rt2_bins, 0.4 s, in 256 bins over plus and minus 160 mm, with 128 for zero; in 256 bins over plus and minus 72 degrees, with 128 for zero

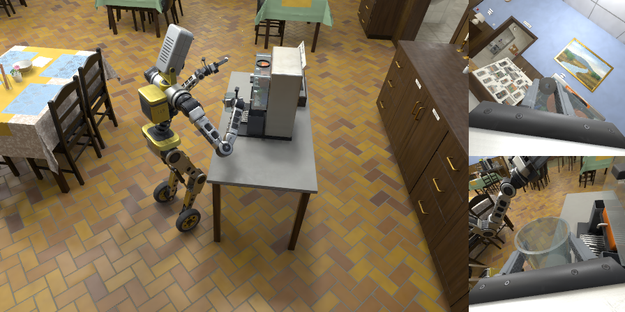R 396 -135 293, 34 85 -41, 93 -37 1, 78. L 569 143 401, 88 -28 38, -46 -71 54, 31. Base. Camera -709 -1548 1487, 46 56 -69, 79 -61 3

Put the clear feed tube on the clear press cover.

0 128 128 128 128 128 128 97 179 80 155 146 123 111 255 128 128 128
